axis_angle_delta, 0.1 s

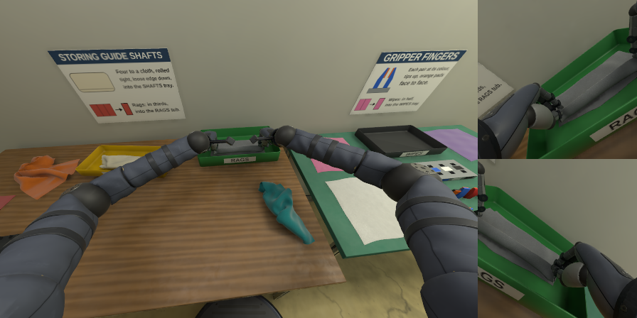R 706 -106 896, 25 9 -96, 95 16 26, 0, tips 17 53 120, 22 59 127, 4 49 125, -13 47 122, -27 49 109. L 683 110 895, 26 -5 -96, -96 -4 -26, 0, tips 17 -50 121, 22 -60 127, 4 -48 123, -13 -48 121, -28 -50 109. Base. Head 0 44. Camera 132 0 1368, 72 0 -70, 0 -100 0

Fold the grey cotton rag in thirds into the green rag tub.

right position: -0.4 0.0 -0.2; rotation: 0.00 1.00 0.00 2.8; thumb: -0.1 0.0 0.0; index: -0.2 -1.3 -0.4; middle: 0.1 -0.1 -0.1; ring: 0.0 0.0 0.0; little: 0.0 0.0 0.0
left position: -0.4 0.0 -0.2; rotation: 0.00 1.00 0.00 2.8; thumb: -0.1 -0.2 -0.1; index: -0.1 1.5 -0.5; middle: 0.0 -0.1 0.0; ring: 0.0 0.0 0.0; little: 0.0 0.0 0.0
base: 0.0 0.0 0.0
head: -0.1 0.0
